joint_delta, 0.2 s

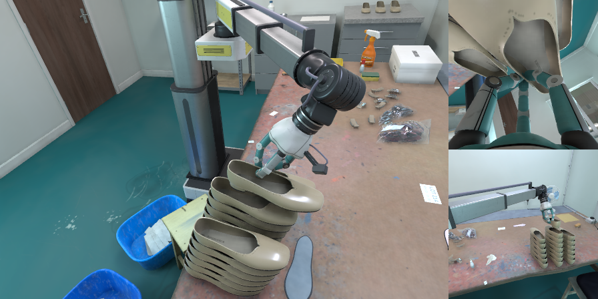R joints 59 248 244 -33 -101 91, 390 -828 300, -56 -11 -82, -72 -42 55, 0, tips 0 -6 146, 10 5 146, -4 3 145. Torso joints 772. Camera 499 -1294 728, -31 73 -60, 94 32 -9

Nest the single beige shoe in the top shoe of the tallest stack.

R500500500500500500523t500521486i472484478m524486479 T475
